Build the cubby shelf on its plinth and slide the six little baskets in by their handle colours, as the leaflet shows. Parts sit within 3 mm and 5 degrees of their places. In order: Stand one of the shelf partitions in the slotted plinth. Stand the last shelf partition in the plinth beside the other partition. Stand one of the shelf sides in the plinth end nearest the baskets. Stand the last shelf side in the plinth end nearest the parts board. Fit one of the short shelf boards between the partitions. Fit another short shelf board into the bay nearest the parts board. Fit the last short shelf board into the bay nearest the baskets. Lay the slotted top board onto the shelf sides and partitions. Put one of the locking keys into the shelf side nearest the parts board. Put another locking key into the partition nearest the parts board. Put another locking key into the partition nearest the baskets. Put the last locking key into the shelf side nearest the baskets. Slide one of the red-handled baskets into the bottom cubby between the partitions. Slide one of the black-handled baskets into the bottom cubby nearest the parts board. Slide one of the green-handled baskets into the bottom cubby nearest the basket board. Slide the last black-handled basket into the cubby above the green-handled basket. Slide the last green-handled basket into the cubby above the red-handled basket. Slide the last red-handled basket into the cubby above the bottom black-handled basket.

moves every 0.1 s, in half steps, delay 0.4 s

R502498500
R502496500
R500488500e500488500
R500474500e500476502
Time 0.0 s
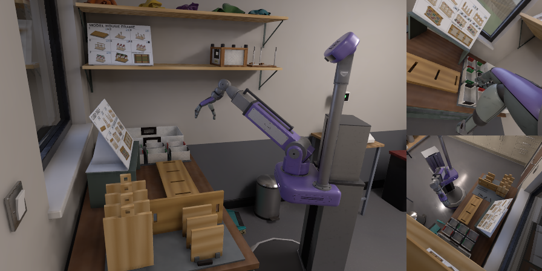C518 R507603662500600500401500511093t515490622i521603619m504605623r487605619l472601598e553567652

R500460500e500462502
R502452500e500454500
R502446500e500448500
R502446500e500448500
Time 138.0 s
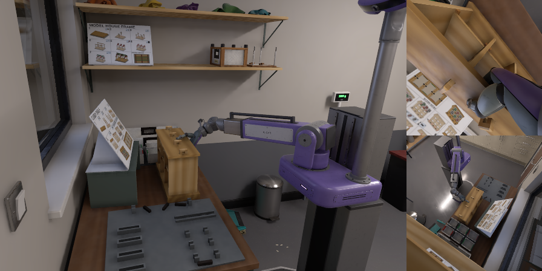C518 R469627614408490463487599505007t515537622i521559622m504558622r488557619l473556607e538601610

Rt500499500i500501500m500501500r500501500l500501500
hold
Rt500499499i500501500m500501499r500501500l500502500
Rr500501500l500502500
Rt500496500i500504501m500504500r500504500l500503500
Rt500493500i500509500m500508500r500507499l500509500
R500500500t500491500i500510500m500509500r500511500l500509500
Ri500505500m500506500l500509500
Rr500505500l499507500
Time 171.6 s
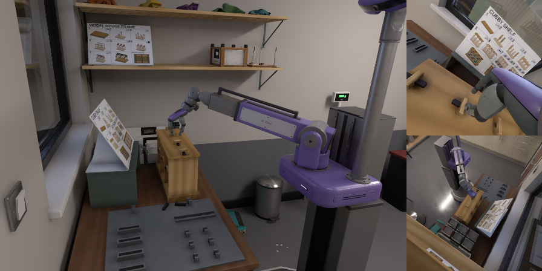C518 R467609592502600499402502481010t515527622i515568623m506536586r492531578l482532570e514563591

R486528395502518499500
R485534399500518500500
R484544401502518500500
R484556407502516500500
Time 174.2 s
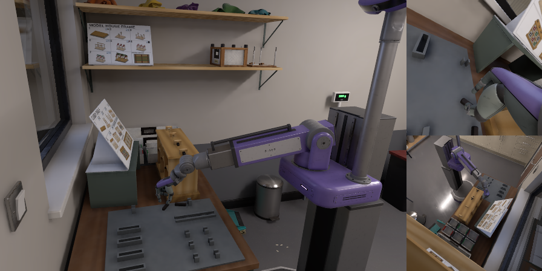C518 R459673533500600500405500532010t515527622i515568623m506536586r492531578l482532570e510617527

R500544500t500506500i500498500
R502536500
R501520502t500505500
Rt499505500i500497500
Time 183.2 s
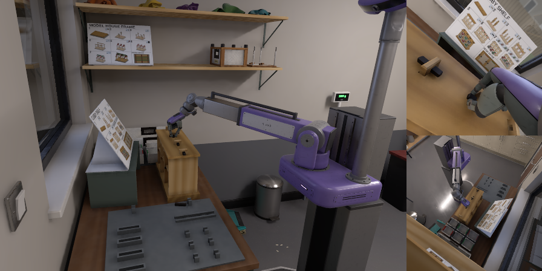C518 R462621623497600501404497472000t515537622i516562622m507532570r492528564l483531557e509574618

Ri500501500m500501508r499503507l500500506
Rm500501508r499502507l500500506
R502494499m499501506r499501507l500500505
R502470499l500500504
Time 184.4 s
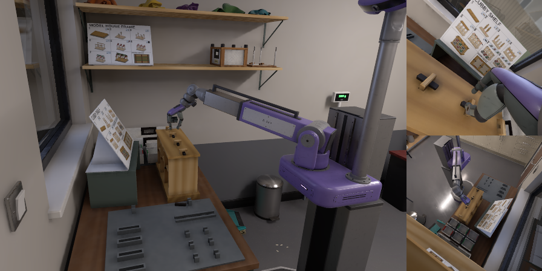C518 R463607619499600501402499481009t515527622i515568623m506535585r491531578l482532569e510563614

R519492410499540498500
R520496406499540498500
R521500402500540500500
R518504404500540500500
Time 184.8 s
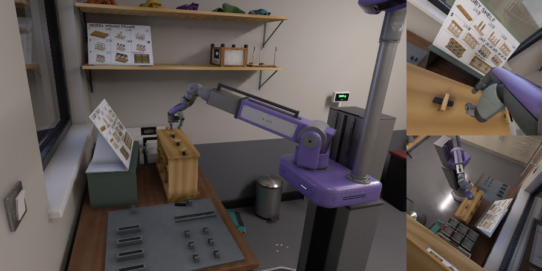C518 R466603603503600501400503508010t515527622i515568623m506537587r491531578l482532570e513558594

R518510406498540500500
R517516409498540500500
R516522411498540500500
R516528413498540500500
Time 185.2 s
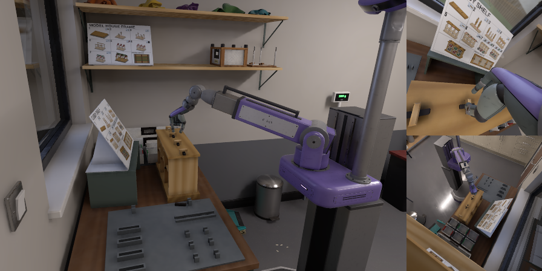C518 R470603584504600500407503536010t515527622i515568623m506537587r491531578l482532570e518558572

R515534417499540498500
R515544419499540498500
R514552421498540500500
R514560427500540500500
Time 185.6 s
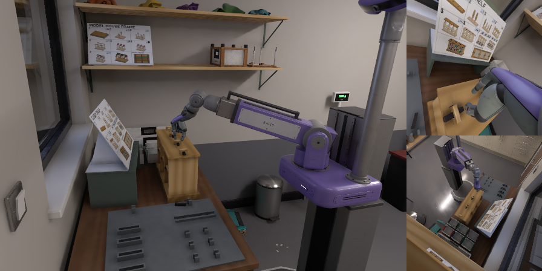C518 R474607565503600498421504561010t515527622i515568623m506537587r491531578l482532570e520561550

R514568438500540498500
R512580452500540498500
R513588464502540500500
R513594481502540500500
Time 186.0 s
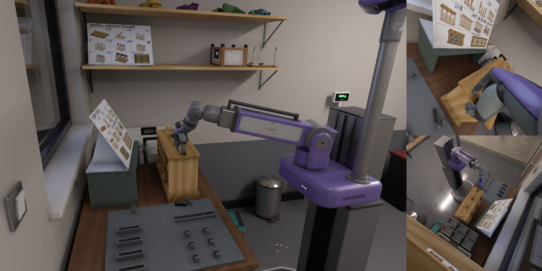C518 R477616549503600497441504581010t515527622i515568623m506537587r491531578l482532570e520568531

R514598495502538500500
R513604507502538500500
R513608516504536501500
R510612517504530501500
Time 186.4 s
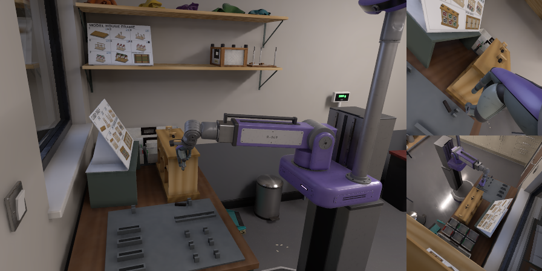C518 R480633539502600498466503594010t515527622i515568623m506537587r491531578l482532570e517581519

R507608514502522500500
R506590510500514500500
R503566505500508500500
R501534502
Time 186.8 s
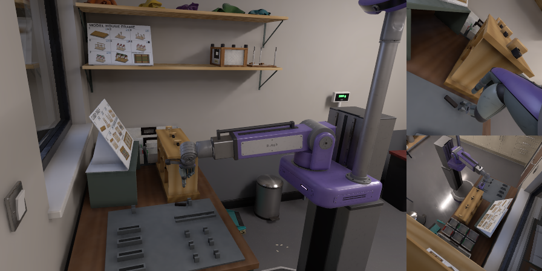C518 R482656541501600499492501600010t515527622i515568623m506537587r491531578l482532570e513599516

hold
hold
hold
hold
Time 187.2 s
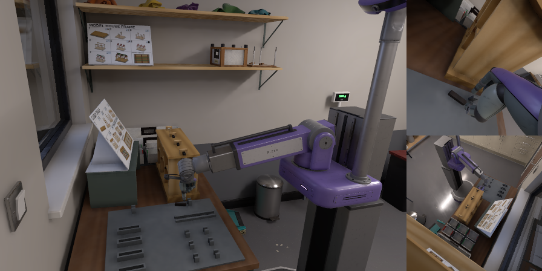C518 R483673542501600500501500600010t515527622i515568623m506537587r491531578l482532570e510615517

hold
R501498502
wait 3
R500518502
R500538502500500502500t500501500
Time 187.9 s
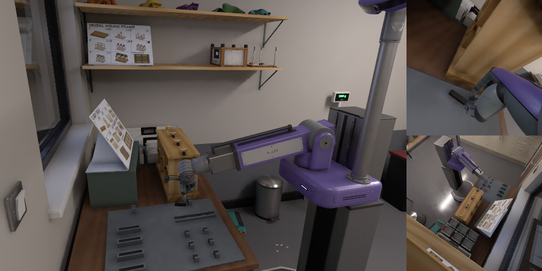C518 R483673542501600500501500600010t515527622i515568623m506537587r491531578l482532570e510617517

R500544502t500505500i500497500
R502536500
R502520500t500504500i500497500
R502508500t500504500i501496499
Rt500504500i501495499
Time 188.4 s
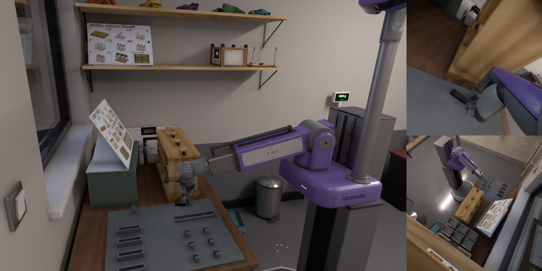C518 R482677543500600500501500600010t515528622i515568623m506537587r491531578l482532570e510620517

Rt500504500i500499500
Rt500503500i500503501
Rt500503500i500502500
Rt500504500i500498500
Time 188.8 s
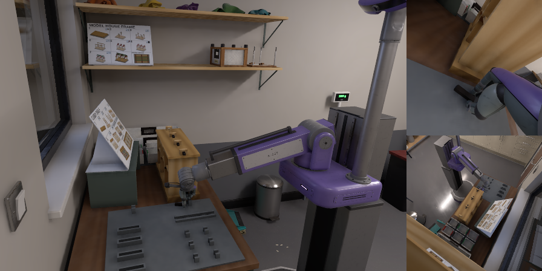C518 R482682543500600500501500600002t515533622i516564622m506537587r491531578l482532570e510624517

Rt500504500i500499500
Rt499500500i499504501
Rt500505498i500499500m500499499r500500499
Rt501510495i501492498m500498496r500499496l501500497
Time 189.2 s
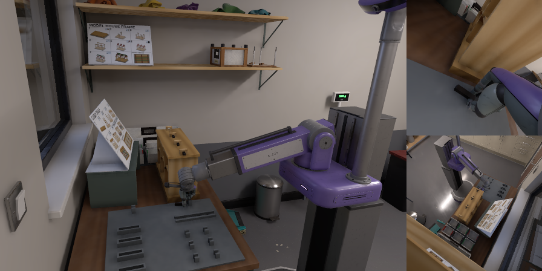C518 R482682543500600500501500600000t515537622i516564622m506537587r491531578l482532570e510624517

Rt502517493i502484496l502499496
Rt501515494m500498496r500499496
Ri502487497m500498496r500499496l502500496
Rm500498496r500499496l501500496
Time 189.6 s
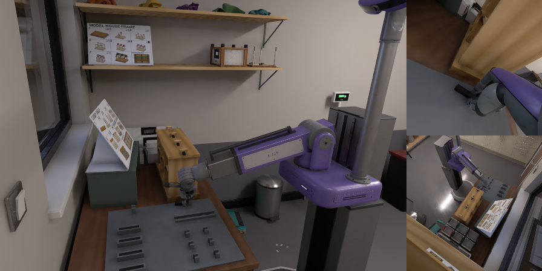C518 R482682543500600500501500600000t515539622i515565623m506537587r491531578l482532570e510624517

R502486500m500498496r500499496l501499496
R500462500m501498496r500499496l501499496
R499434498499496498500m501499496r500499496l501500496
R497410495495490497500m501499496r500499496
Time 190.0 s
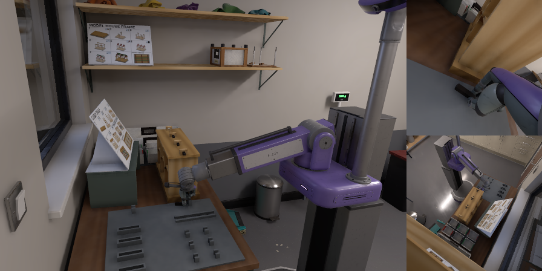C518 R482682543500600500501500600000t515541621i516563622m506535584r492530574l483531565e510624517

R494394490491484494500m500499496r500500496l500500498
R491386485488476491500
R490386483485470488500m500499496r500500497l500500499
R489386485483468487500
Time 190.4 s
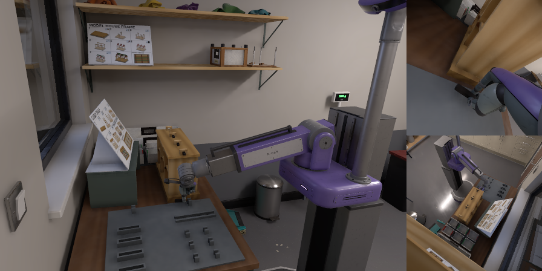C518 R482675542500600500500500600000t515541621i516563622m507535581r492529569l484530560e510618517

R485388492483466487500t501513495m500499496r500500497
R483392502484464490500m500499496
R480400513484464492500
R475408527484464492500m500499496r500501498
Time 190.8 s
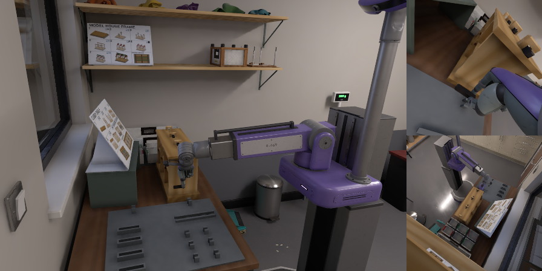C518 R481653539507599492485509598000t515541621i516563622m507534578r492528566l483531557e510598518

R470420544483464494500
R467432558483464496500m500499497
R468444568484462496500
R469452573484462498500
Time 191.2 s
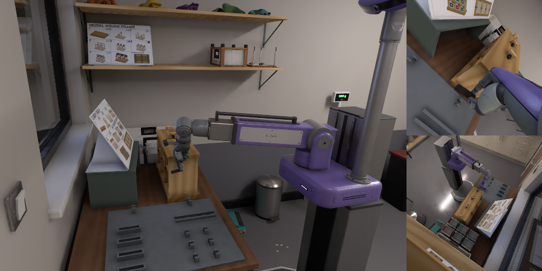C518 R478631538518597484463521590000t515541621i516563622m507533574r492528565l483531556e508578524

R472456577485464500500
R473460582487464503500
R475462582488464505500
R475462582488462507500
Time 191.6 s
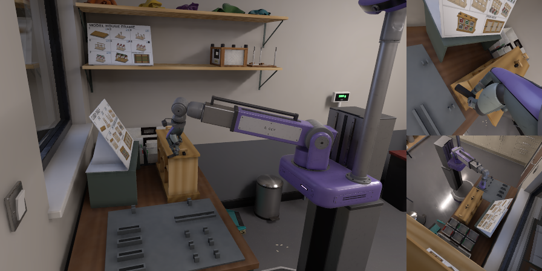C518 R471616549527594479442533575000t515542621i516563622m507533571r492529564l483531556e501564539

R477464583487462509500
R477464583489464510500
R481468574491468510500
R485474558494474509500
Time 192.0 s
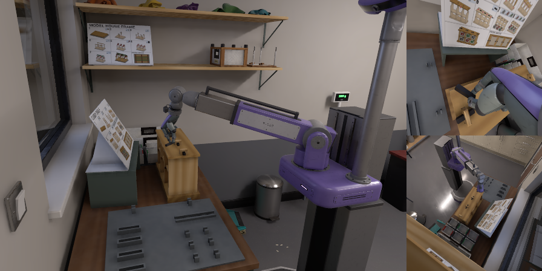C518 R465608565532592477425539553000t515542621i516563622m507532571r492529564l483531556e496556558

R490484539495482505500
R496492517
hold
R503498497
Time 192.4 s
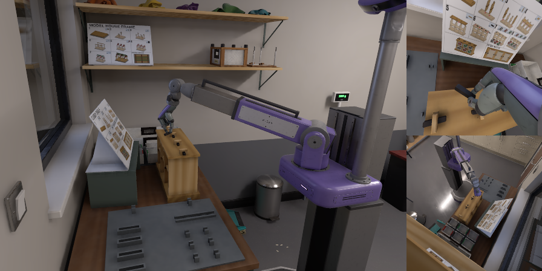C518 R460601581532592478412538529000t515542621i516563622m507532571r492529564l483531556e493551578

hold
hold
hold
hold
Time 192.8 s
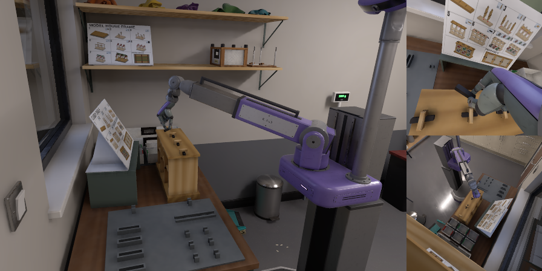C518 R459599586532592479409536521000t515542621i516563622m507532571r492529564l483531556e491549585

R502500499
hold
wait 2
B500497500
B498489500
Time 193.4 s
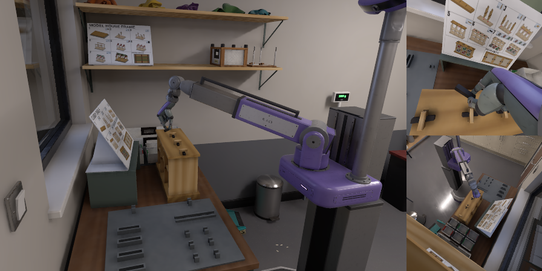C518 R459599586532592479409536521000t515542621i516563622m507532571r492529564l483531556e491549585

B496478500
B494466500
B493455500
R501500504 B492447500
B490440500
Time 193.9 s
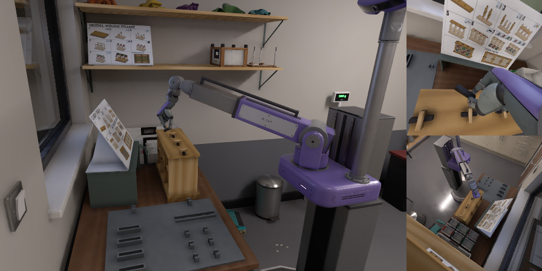C518 R458599588532592479409536521000t515542621i516563622m507532571r492529564l483531556e491549586

B490436500
B489433500
B489434500
B490437500
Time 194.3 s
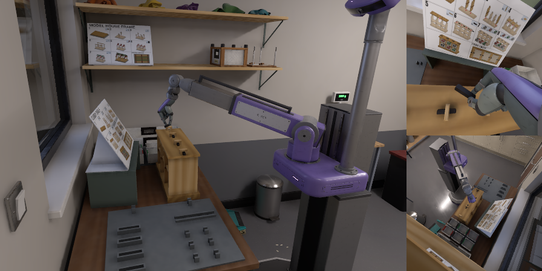C518 R456599609532592479409536521000t515542621i516563622m507532571r492529564l483531556e489549604

B491443500
B492448500
B493457500
B495468500
